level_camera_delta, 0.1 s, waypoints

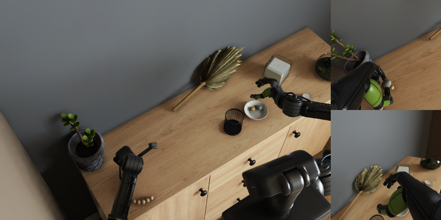R 330 1343 1028, -68 64 35, 46 1 89, 54, tips 15 12 124, 24 81 125, 6 81 125, -10 40 66, -21 39 59. L -175 1458 765, 16 98 9, 61 -3 -79, 11, tips 17 -26 106, 18 -60 108, 6 -45 64, -10 -42 57, -22 -42 52. Camera 2373, -3 82 57, 100 3 0

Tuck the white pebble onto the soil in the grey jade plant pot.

R498499499500500500499t500500500i500500500m501500500r500500500l501501500 L498500499500501501496t500499499i500503499m500500500r501501501l501501501
